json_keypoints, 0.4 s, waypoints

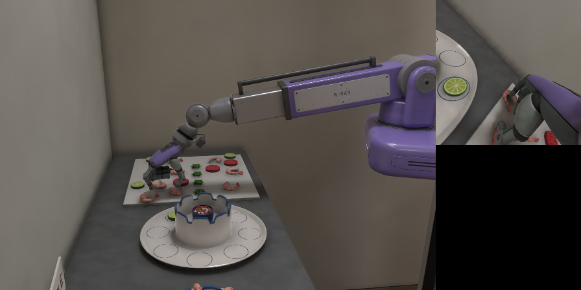R 700 242 51, -1 0 -100, 85 53 0, 35, tips 15 11 112, 15 85 113, 7 36 87, -8 32 78, -18 32 70. Base. Camera 244 1231 532, 27 -91 -31, -96 -28 -1
{"arm": {"points": [701.1, 241.1, 170.7, 677.1, 227.1, 50.8, 723.6, 256.2, 50.6], "thumb": [15.0, 10.6, 112.3], "index": [15.0, 84.5, 113.0], "middle": [6.6, 36.3, 86.6], "ring": [-8.3, 31.7, 77.9], "little": [-18.4, 32.4, 70.3]}, "base": [0.0, 0.0, 0.000]}

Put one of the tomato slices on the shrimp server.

{"arm": {"points": [806.6, 105.6, 170.6, 782.1, 94.3, 50.5, 831.9, 116.9, 50.7], "thumb": [14.6, 11.0, 111.8], "index": [14.9, 84.5, 112.5], "middle": [6.6, 36.2, 86.6], "ring": [-8.3, 31.7, 77.5], "little": [-17.8, 31.8, 69.9]}}
